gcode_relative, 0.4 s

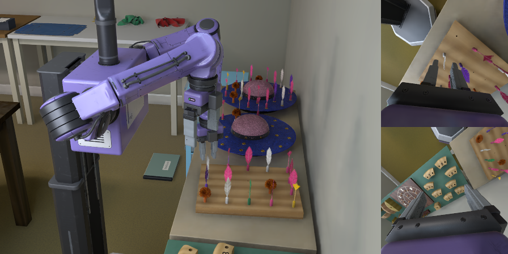R 402 -332 439, 0 0 -100, 39 92 0, 94. L 363 89 128, 0 0 -100, 89 46 0, 32. Base. Camera 547 -1324 965, -15 88 -45, 98 17 0

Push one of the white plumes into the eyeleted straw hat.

T2 G91 G1 X-0.1 Y0.2 Z-41.4 A-0.3 B-0.1 C0.0 S25.6
